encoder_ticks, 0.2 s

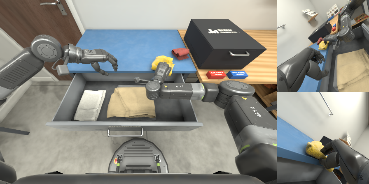R joints 77 29 -95 108 -15 -107 100, 588 -148 181, 66 -32 -68, 61 -29 74, 7, tips 14 36 124, 25 58 126, 6 58 127, -10 40 61, -21 39 56. L joints 77 60 -57 115 99 -53 -15, 480 136 274, 13 -28 -95, -42 85 -31, 31, tips 15 -24 124, 21 -69 125, 4 -70 125, -12 -71 121, -28 -72 109. Torso joints 187. Base. Head 0 48. Camera 148 1 597, 54 0 -84, 0 -100 0
2929,2373,962,3282,1880,828,3191,7,14,36,124,25,58,126,6,58,127,-10,40,61,-21,39,56,2923,2731,1397,3357,3169,1445,1876,31,15,-24,124,21,-69,125,4,-70,125,-12,-71,121,-28,-72,109,187,0,0,2048,2047,2594

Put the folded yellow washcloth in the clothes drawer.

2931,2380,967,3299,1887,824,3184,0,16,55,118,22,47,122,5,47,121,-10,40,59,-21,39,54,2923,2731,1397,3357,3169,1445,1876,31,15,-23,124,21,-69,125,4,-70,125,-12,-71,121,-28,-73,109,186,0,0,2048,2047,2594
